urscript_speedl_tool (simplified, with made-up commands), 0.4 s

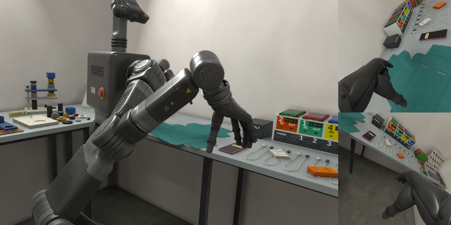R 160 211 665, 0 100 0, 82 0 57, 96, tips 15 -12 123, 21 106 124, 4 106 125, -13 107 122, -28 104 102. L 76 227 1447, 5 100 0, -99 5 -10, 72, tips 15 12 123, 15 -105 124, 6 -44 74, -10 -40 66, -21 -39 60. Base. Camera 395, 1 19 98, 100 -5 0

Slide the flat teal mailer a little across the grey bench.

right: speedl(in_tool([0.001, 0.000, 0.000, 0.00, 0.00, 0.00]), a=5)
right: rq_move(0)
right: set_thumb([0.000, 0.000, 0.000])
right: set_index([0.000, 0.000, 0.000])
right: set_middle([0.000, 0.000, 0.000])
right: set_ring([0.000, 0.000, 0.000])
right: set_little([0.000, 0.000, 0.000])
left: speedl(in_tool([-0.055, 0.098, 0.179, 0.05, 0.02, 0.56]), a=5)
left: rq_move(64)
left: set_thumb([0.000, 0.000, 0.000])
left: set_index([0.000, 0.000, 0.000])
left: set_middle([0.000, 0.000, 0.000])
left: set_ring([0.000, 0.000, 0.000])
left: set_little([0.000, 0.000, 0.000])
set_base([0.000, 0.000, 0.000])
